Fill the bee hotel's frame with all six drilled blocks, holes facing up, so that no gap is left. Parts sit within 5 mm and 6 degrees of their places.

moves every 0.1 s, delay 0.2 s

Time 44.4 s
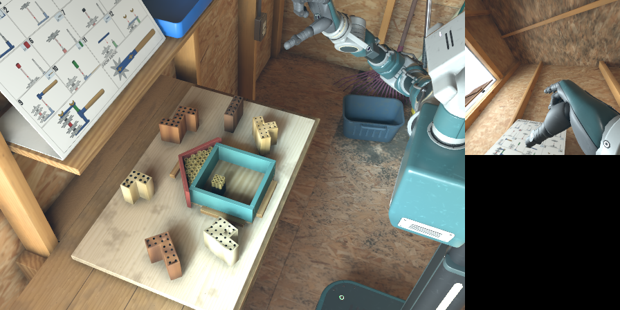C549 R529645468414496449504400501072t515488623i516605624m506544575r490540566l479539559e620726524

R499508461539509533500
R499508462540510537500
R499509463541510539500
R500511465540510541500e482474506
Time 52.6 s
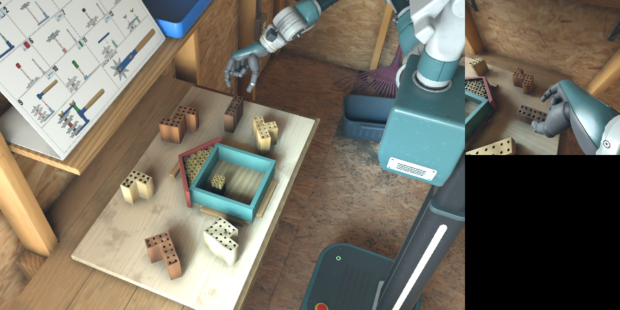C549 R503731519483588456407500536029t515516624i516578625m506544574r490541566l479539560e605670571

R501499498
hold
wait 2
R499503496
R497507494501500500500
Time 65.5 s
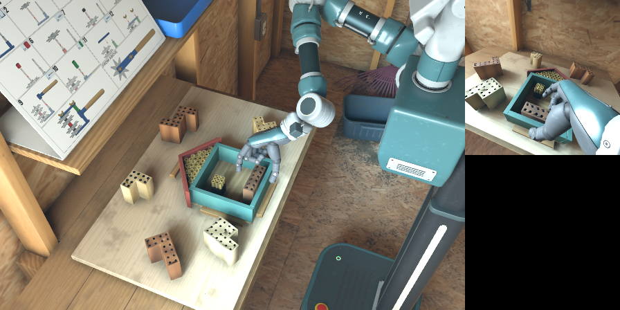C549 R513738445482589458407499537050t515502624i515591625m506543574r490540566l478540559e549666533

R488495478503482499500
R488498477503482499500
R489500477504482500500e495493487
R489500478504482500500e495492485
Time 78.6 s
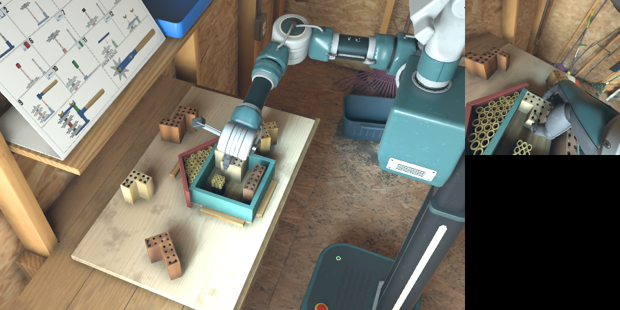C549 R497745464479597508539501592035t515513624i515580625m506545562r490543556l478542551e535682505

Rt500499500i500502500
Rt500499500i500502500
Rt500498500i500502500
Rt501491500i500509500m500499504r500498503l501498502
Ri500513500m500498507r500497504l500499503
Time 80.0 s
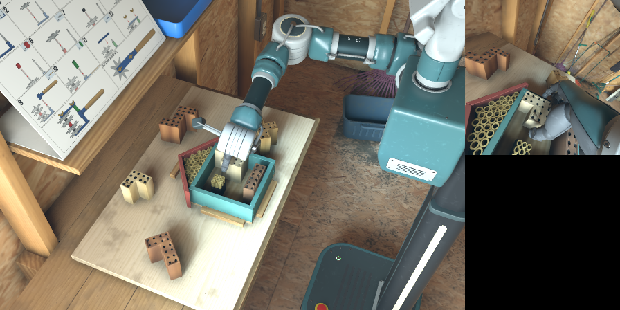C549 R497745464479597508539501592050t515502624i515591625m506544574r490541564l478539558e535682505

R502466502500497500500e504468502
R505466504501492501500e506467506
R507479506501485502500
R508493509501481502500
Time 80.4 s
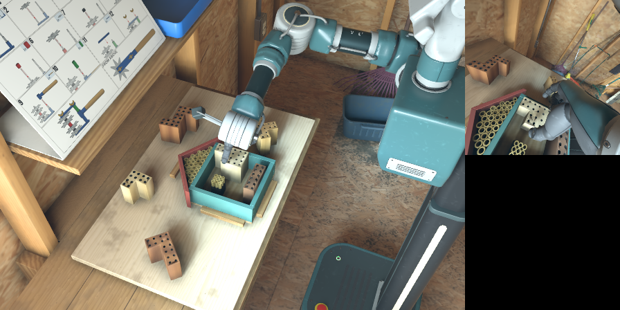C549 R497735464479597508536501593050t515502624i515591625m506543574r490540566l478539560e536674505

R508498510500481502500
R509499510500481502500e510487522
R509500509501480502500e511485520
R509500509501480502500e511489521
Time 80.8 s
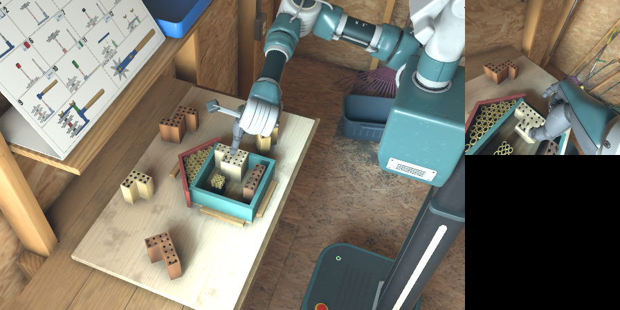C549 R500731468474597502511501599050t515502624i515591625m506543574r490540566l478539560e539667513

R509500509500481502500e512492524
R508499510499481502500
R508500509500480502500
R508500509500480502500
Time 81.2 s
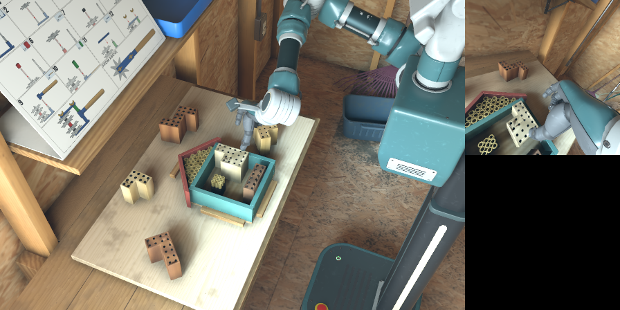C549 R504731472472596494482500598050t515502624i515591625m506543574r490540566l478539560e544662522

R508500509499481502500
R508500509499481502500
R508500509499481502500
R508500509499480502500
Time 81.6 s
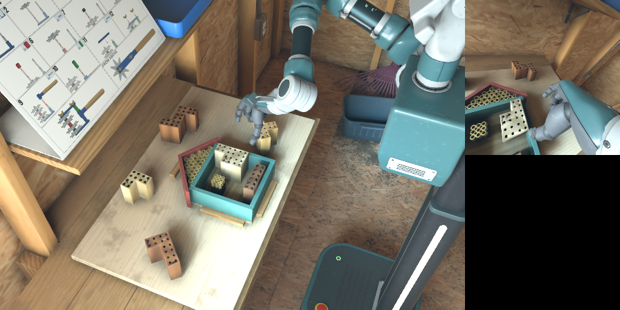C549 R507731476472595485454500589050t515502624i515591625m506543574r490540566l478539560e551660533

R508500509499480501500
R508500509499481501500
R507500509498481501500
R507500508498480502500
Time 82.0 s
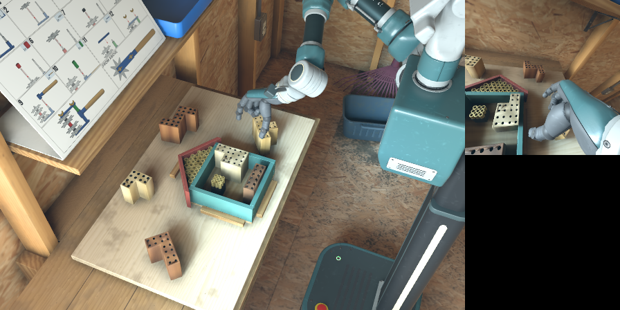C549 R510732480475594476431500572050t515502624i515591625m506543574r490540566l478539560e562660546

R507500509498480502500
R507500509498481501500
R507499508498481501500
R507499508498480501500e536504518
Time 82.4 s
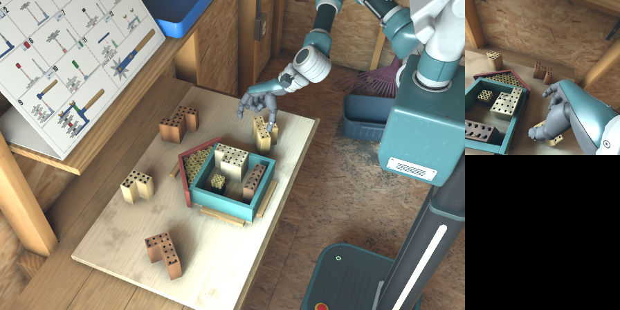C549 R513731483481593467413500549050t515502624i515591625m506543574r490540566l478539560e575663558

R507500509498480501500e534502514
R507500509498480500500
R507500508498480500500
R507500508498481500500
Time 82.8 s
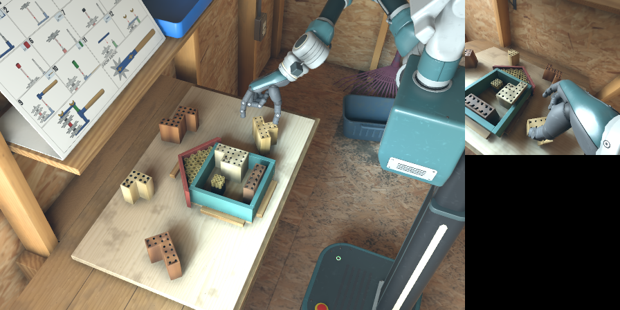C549 R517732487491591460403500523050t515502624i515591625m506543574r490540566l478539560e590665566

R507500508498481500500
R506500507498481500500e515501504
R505501507498482500500
R505506505498485500500
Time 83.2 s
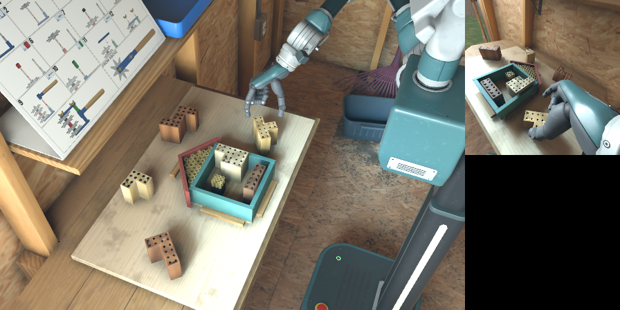C549 R520731491503590456400500495050t515502624i515591625m506543574r490540566l478539560e600664569

R504513502499490500500
R502514500500495500500
R501509499
hold
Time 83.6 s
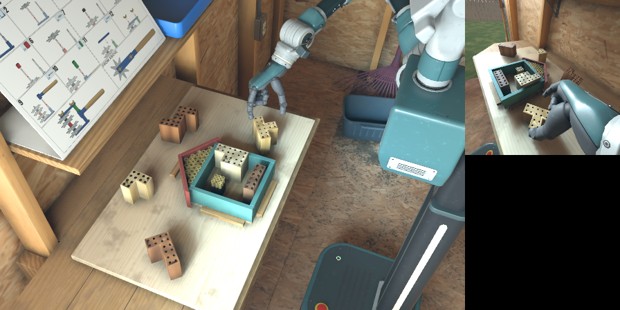C549 R522735494511589455403500477050t515502624i515591625m506543574r490540566l478539560e602668570

R502501498
hold
hold
hold
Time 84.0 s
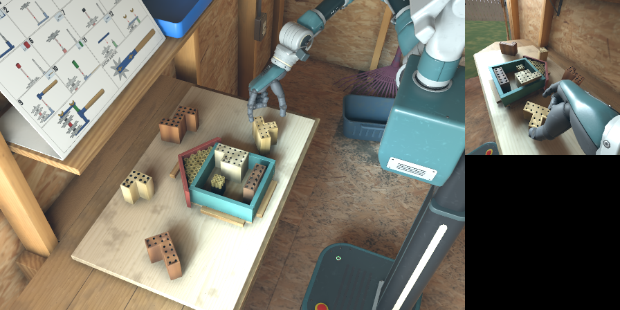C549 R522737494511589456403500476050t515502624i515591625m506543574r490540566l478539560e602669570

hold
hold
R500500498
R500500497
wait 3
R501503498
R501508498
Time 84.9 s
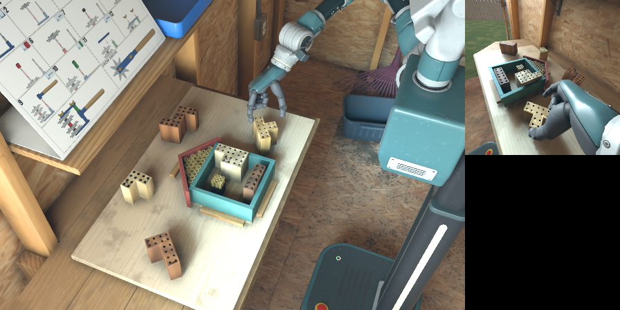C549 R522737493511589456403500476050t515502624i515591625m506543574r490540566l478539560e601669570

R501515498501500501500e498512502
R501520498501501501500
R502519498
R501515498
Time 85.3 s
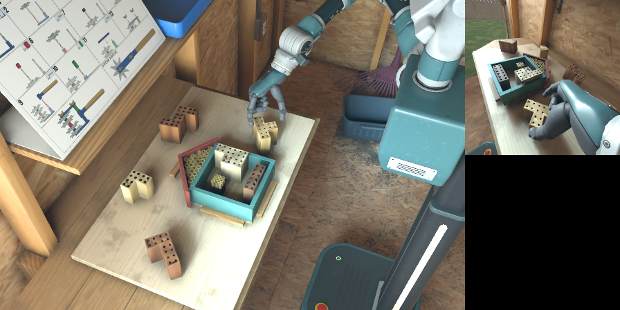C549 R522741493510589456403499476050t515502624i515591625m506543574r490540566l478539560e600671571

R500509498
hold
hold
R501500499
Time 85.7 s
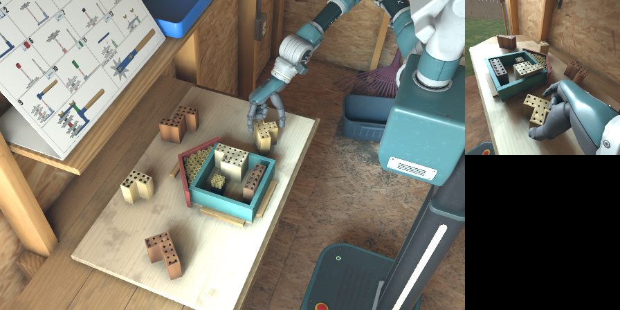C549 R522747493510589456403499477050t515502624i515591625m506543574r490540566l478539560e599674571

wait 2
Rt500502500i500498500
Rt500504500i500495500
Rt500504500
Rt500504500i500495500
Rt500504500i500495500
Rt500504500i500495500
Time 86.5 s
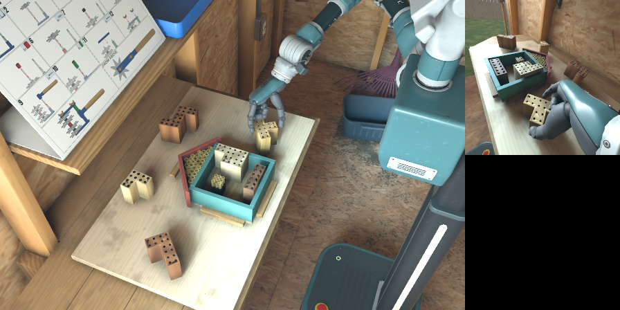C549 R522747493510589456403499477045t515505624i515587625m506543574r490540566l478539560e599674571

Rt500504500i500495500
Rt500504500i500495500
Ri501500500
Rt501510499i501490499m500500499r500500499l501500499
Rt501522497i502478496m500500497r500500497l501500497
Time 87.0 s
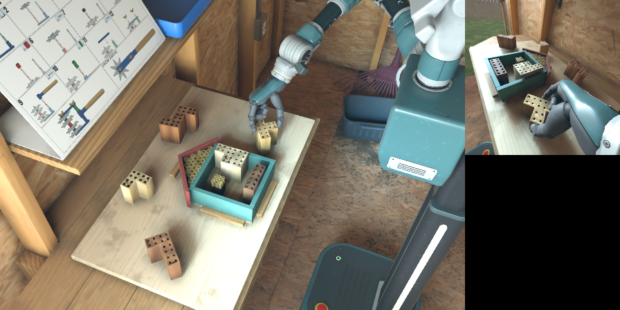C549 R522747493510589456403499477038t515510624i515581625m506543574r490540566l478539560e599674571

Rt502531494i503468492
Rm500500497r500500497
R501498498t503533493i504467492m500500497r500500497l501500498
R501495498m500500497l501500498
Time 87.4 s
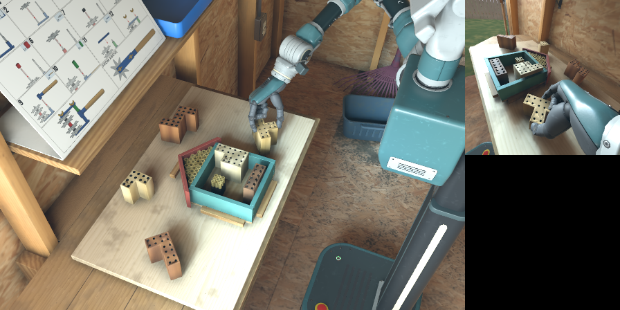C549 R522747493510589456403499477035t515512624i515580625m506544572r490540564l479540557e599674571

R501489498m500500497r500500497l500500498
R500482498m500500497l500500498
R499471497m500500497r500501497l500500498
R498464495500501500500
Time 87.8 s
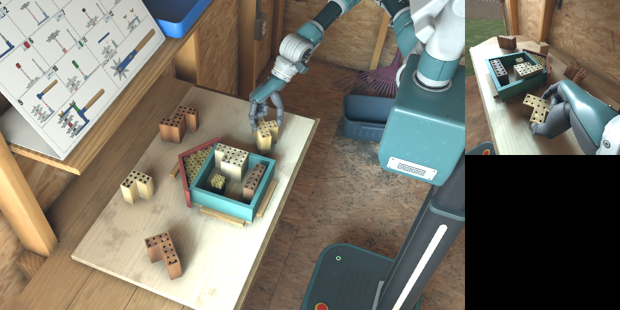C549 R522745493510589456403499477034t515512624i516579625m507544569r490540561l479540555e600674571

R494460490500504500500m500500497r500501498l500501498e501479496
R488461485500507500500
R481467476500511500500
R474477469500514500500t504533493m500501499r500501499l500501499
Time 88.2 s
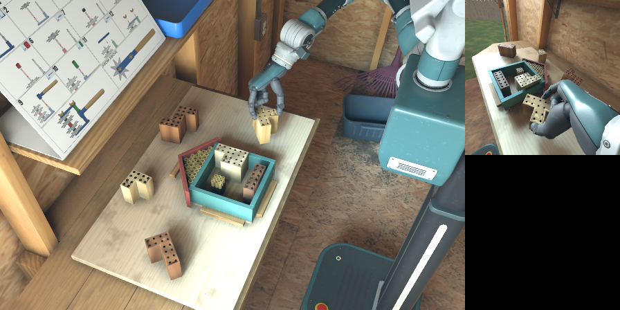C549 R520731492509589456402499480034t515512624i516579625m507544565r490541558l479540553e601668570

R469486463500517500500
R466493460500519500500
R466496459500520501500m500501499r499501499
R467498459500519501500e449495463
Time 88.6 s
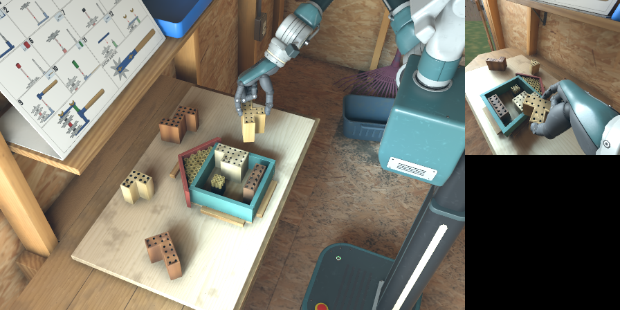C549 R510721480501590455400500498035t515512625i516579625m507544563r490542557l478541551e587657562

R470500463499518501500e454496461
R474502467499516500500
R480503475500512500500
R486505483500508500500
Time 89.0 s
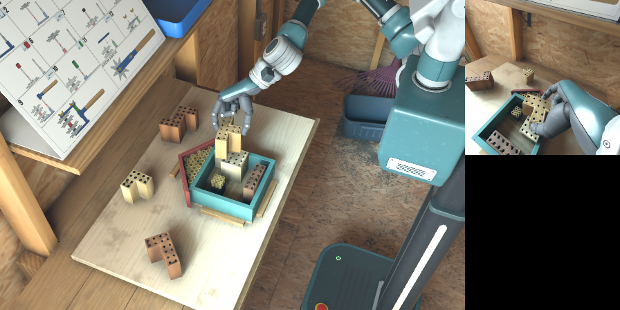C549 R495720464488590457403500525035t515512625i516579625m506545562r490543556l478541551e566654547

R492504490500505501500
R497504495500503501500
R500503497
hold
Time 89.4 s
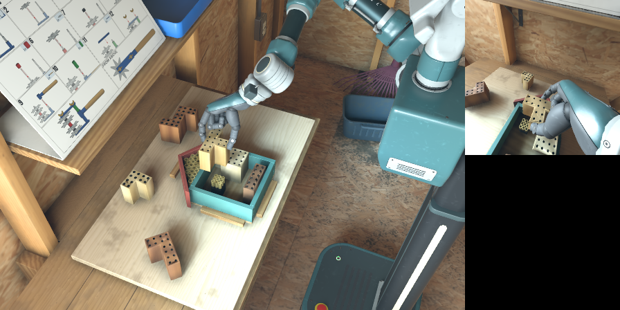C549 R488722456483589459407500538035t515512625i516579625m506545562r490543556l478541551e556655537

hold
hold
hold
R500503499501501499500
R501507499
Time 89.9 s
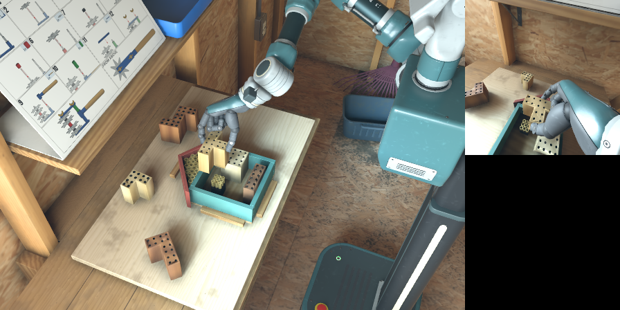C549 R488723456482589459408499539035t515512625i516579625m506545562r490543556l478541551e556656537

R501511499
R501511499500501500500
R501511499t504533493i502468492
R502511499
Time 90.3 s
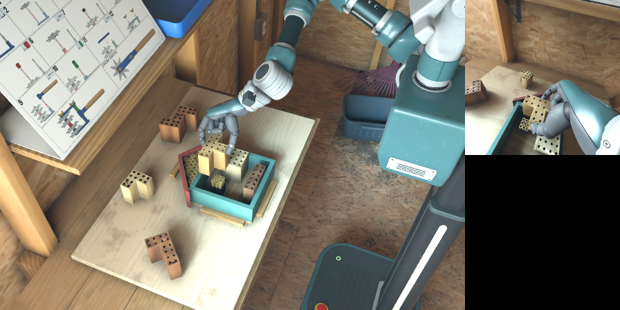C549 R488727456483590459408500540035t515512625i516579625m506545562r490543556l478541551e555657536

R502512499
R501511499
R501507499
R500504499501501500500
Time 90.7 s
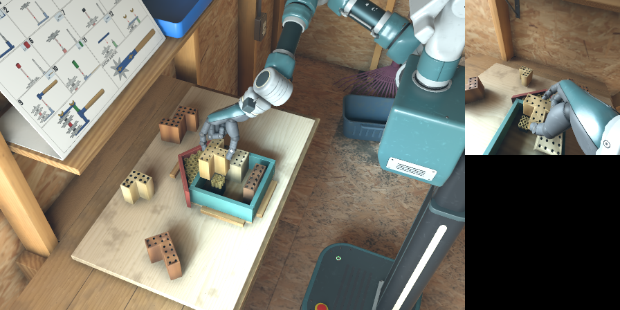C549 R488732456482590459408500540036t516512625i514579625m506545562r490543556l478541551e553660536

R500504498
hold
hold
R500500498t501533492
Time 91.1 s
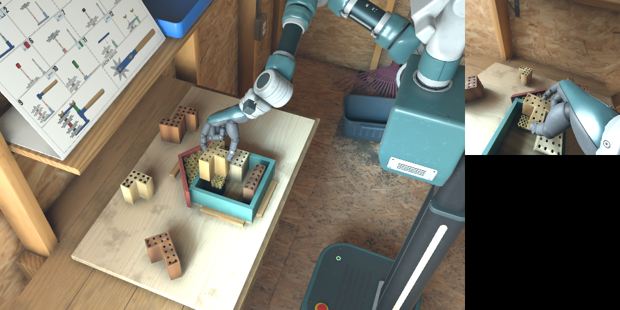C549 R488732456482590460409500541036t517512625i514579625m506545562r490543556l478541551e553661536

R500496498
R500492498
R501489499500500500500
R502491499
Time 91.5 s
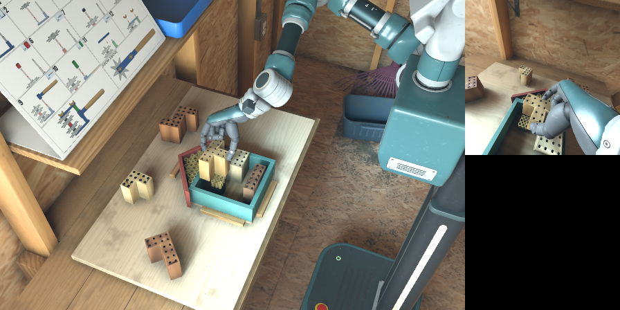C549 R488731456482590460409500541035t517512624i514579625m506545562r490543556l478541551e553661536

R501495499
Rt500532493
hold
hold
